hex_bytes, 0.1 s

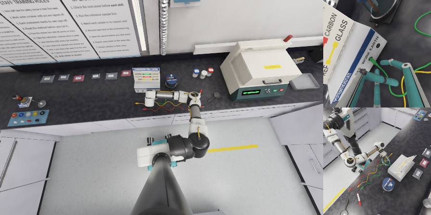R -106 1058 568, 0 75 66, 1 66 -75, 47, tips 0 54 155, 16 9 199, -16 9 200. Base. Camera 1107, 0 93 36, 100 0 0

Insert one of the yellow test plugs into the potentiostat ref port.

7F080C7B17FE78977ABC2800800800800800800800800800800800800
